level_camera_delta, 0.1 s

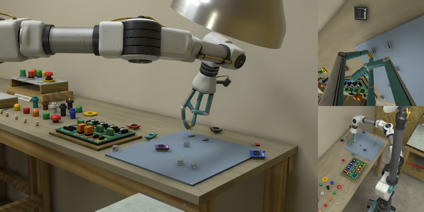R 121 377 1388, -19 94 29, -16 26 -95, 37, tips 0 -16 200, -38 -22 123, -13 8 201. Base. Camera 418, 0 22 98, 100 -2 0

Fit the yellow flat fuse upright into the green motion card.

R499507500497504504485t500506498i500500500m507492497 B500500500
